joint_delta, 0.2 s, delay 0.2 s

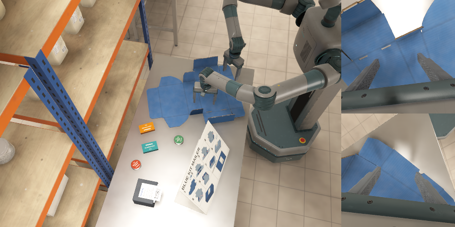R joints 100 23 -110 116 -90 69 60, 513 -49 79, 3 5 -100, -52 85 3, 96. L joints 96 22 -108 76 -81 75 -52, 714 131 72, 1 -1 -100, 97 -25 1, 107. Torso joints 689. Base. Camera 959 1125 1626, -2 -52 -86, -99 11 -5

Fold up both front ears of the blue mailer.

R489619469507500478681504 L543604495789463481316497 T499 B500500500
